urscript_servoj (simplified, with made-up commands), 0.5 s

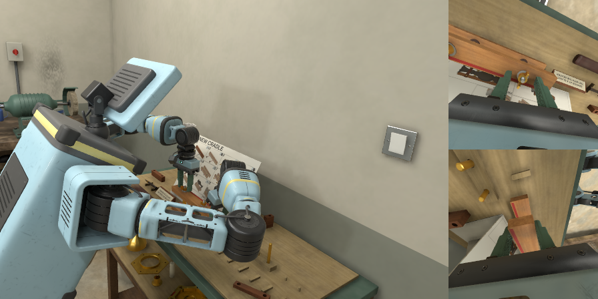R joints 110 47 -76 110 94 -83 -27, 489 -155 891, 1 31 -95, -100 1 0, 44. L joints 130 25 -94 99 99 -88 82, 493 75 920, -2 -1 -100, -14 99 -1, 46. Torso joints 351. Base. Camera -177 -1003 1487, 59 75 -30, 79 -60 7
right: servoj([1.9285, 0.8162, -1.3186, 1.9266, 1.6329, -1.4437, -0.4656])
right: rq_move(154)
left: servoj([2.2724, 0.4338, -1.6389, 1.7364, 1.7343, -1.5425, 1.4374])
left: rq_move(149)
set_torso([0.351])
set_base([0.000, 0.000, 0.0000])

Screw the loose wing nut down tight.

right: servoj([1.9292, 0.8177, -1.3174, 1.9277, 1.6339, -1.4441, -0.4630])
right: rq_move(177)
left: servoj([2.3312, 0.4363, -1.7135, 1.7472, 1.7724, -1.4740, 2.6148])
